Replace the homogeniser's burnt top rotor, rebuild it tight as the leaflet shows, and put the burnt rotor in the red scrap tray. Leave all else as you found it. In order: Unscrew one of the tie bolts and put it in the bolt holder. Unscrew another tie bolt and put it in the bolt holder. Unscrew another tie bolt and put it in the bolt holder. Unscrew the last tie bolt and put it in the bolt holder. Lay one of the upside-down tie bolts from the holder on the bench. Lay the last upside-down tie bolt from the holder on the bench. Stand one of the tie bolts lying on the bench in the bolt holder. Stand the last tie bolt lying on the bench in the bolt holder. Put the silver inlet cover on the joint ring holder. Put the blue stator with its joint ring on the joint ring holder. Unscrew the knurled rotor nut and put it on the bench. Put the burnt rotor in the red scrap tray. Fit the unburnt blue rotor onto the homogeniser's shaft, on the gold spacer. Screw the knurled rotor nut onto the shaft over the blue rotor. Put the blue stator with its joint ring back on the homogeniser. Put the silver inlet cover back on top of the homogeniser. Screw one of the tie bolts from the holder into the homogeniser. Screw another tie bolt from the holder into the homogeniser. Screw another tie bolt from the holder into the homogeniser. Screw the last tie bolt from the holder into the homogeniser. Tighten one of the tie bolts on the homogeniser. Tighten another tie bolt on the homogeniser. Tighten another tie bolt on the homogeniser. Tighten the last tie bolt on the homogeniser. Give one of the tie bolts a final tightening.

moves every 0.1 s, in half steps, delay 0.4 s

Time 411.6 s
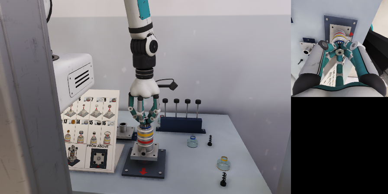C518 R499577431500600500417500444021t500481646i517494646m511515647r490515647l483495646e477419403

R499496497500606500500t500513493i481508488m488483487r511484488l520505488
R499496497500606500500
R499496497500606500500l520504488
R499496497500606500500r511484488
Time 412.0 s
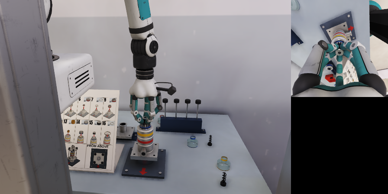C518 R499577431500600500400500494018t500483645i516494645m510514646r490514646l484495646e477419403

R499496497500606500500
R499496497500604500500
R499496497500604500500
R499496497500606500500
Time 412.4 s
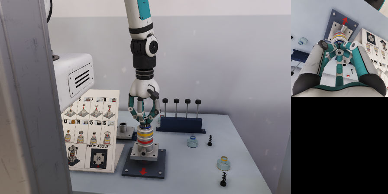C518 R499577431500600500432500573018t500483645i516494645m510514646r490513645l484496645e477419403

R499496497500606500500
R499496497500606500500
R499496497500606500500
R499496497500606500500t500513492i482509488l520503488
